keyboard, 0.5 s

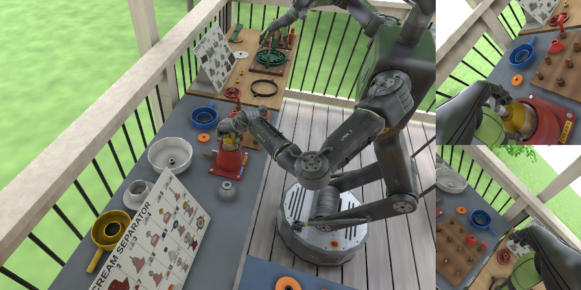R 253 573 1178, 1 100 -1, -99 1 14, 96, tips 15 -12 123, 21 106 124, 4 106 125, -13 107 122, -28 104 102. L 43 800 806, 0 100 1, 66 1 -75, 55, tips 15 -12 124, 24 -82 125, 6 -81 126, -10 -40 65, -22 -39 59. Base. Camera 964, -1 72 69, 100 1 0

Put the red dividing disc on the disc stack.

L> z11 thumb 0 4 0 index 0 -5 0 middle 0 -5 0 little 0 0 1
